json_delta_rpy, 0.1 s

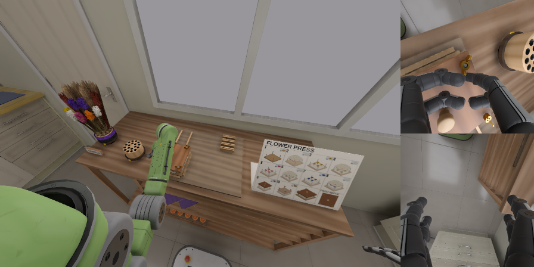R 237 -552 153, 0 0 -100, 98 22 0, 126, tips 18 -74 147, 18 74 147, -18 74 147, -18 -74 147. L 493 382 102, 0 42 -91, 38 84 39, 0, tips 0 2 147, 18 -11 108, -18 -11 108, -18 11 109. Base. Camera 112 21 752, 69 18 -70, 25 -97 0

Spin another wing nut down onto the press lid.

{"left": {"position": {"x": -3.4, "y": -3.2, "z": 0.1}, "thumb": {"thumb_x": 1.0, "thumb_y": -1.2, "thumb_z": -0.3}}}
